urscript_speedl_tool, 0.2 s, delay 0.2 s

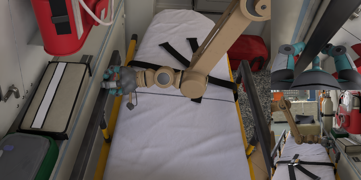R -107 625 684, -96 24 13, -23 -97 3, 39, tips 0 -40 121, 22 13 116, -22 12 116. Camera 708, 0 70 72, 100 0 0

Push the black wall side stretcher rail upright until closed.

speedl(in_tool([0.000, -0.007, -0.027, -0.02, 0.00, -0.01]), a=5)
rq_move(211)
set_thumb([0.000, 0.000, 0.000])
set_index([0.000, 0.000, 0.000])
set_middle([0.000, 0.000, 0.000])
